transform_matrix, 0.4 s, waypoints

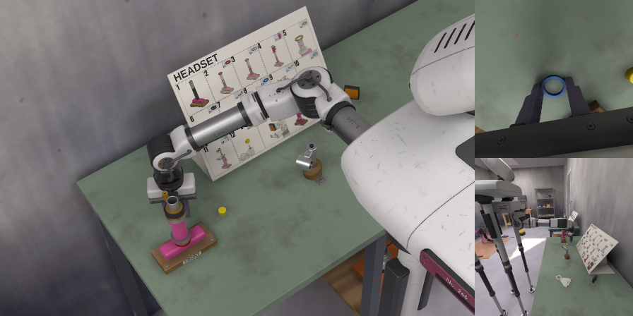R 742 281 12, 0 0 -100, -49 -87 0, 34. Base. Camera -290 649 1398, 59 -31 -75, -56 -83 -9
matrix: 0.870 -0.493 0.001 0.742 -0.493 -0.870 0.001 0.281 0.001 -0.001 -1.000 0.012; gripper: 0.034
base: 0.000 0.000 0.000

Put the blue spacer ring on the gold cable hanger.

matrix: 0.870 -0.493 0.002 0.742 -0.493 -0.870 0.001 0.281 0.001 -0.002 -1.000 0.031; gripper: 0.000
